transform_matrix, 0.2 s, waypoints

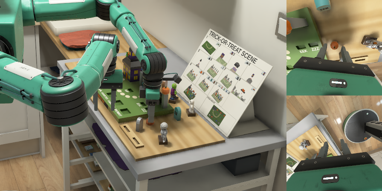R 418 -232 981, 1 0 -100, -100 7 -1, 42. L 604 -71 850, 0 0 -100, -13 -99 0, 48. Base. Camera 294 -1576 1709, 16 88 -45, 99 -16 5
right matrix: -0.074 -0.997 0.006 0.418 -0.997 0.074 0.004 -0.232 -0.004 -0.005 -1.000 0.981; gripper: 0.042
left matrix: 0.992 -0.125 0.003 0.604 -0.125 -0.992 0.004 -0.071 0.003 -0.004 -1.000 0.850; gripper: 0.048
base: 0.000 0.000 0.000

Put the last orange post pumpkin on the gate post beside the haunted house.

right matrix: -0.074 -0.997 0.006 0.418 -0.997 0.074 0.004 -0.232 -0.005 -0.005 -1.000 0.981
left matrix: 0.992 -0.126 0.003 0.602 -0.126 -0.992 0.004 -0.072 0.002 -0.004 -1.000 0.832
